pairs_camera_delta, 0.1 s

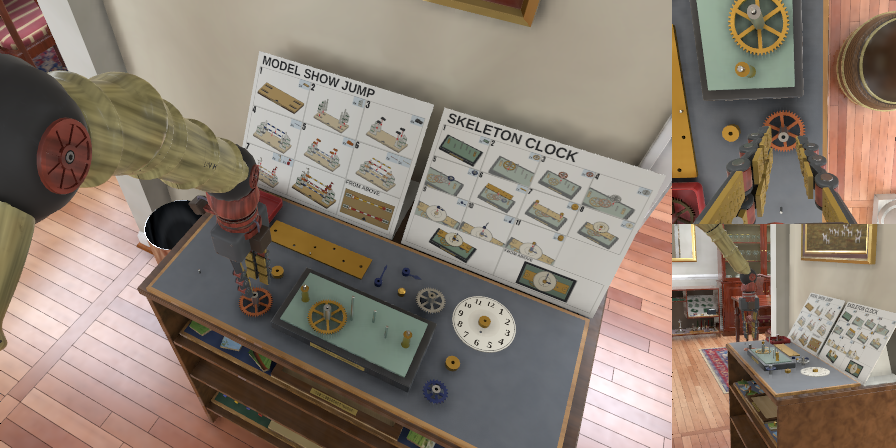R -153 103 943, 0 64 77, -45 69 -57, 27. Base. Camera 895, 1 -64 -77

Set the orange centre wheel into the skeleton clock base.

position x=-3 y=+8 z=+14 rotation rx=+0.3 ry=-0.3 rz=+0.2 | base forward=+0 left=+0 turn_left=+0.0
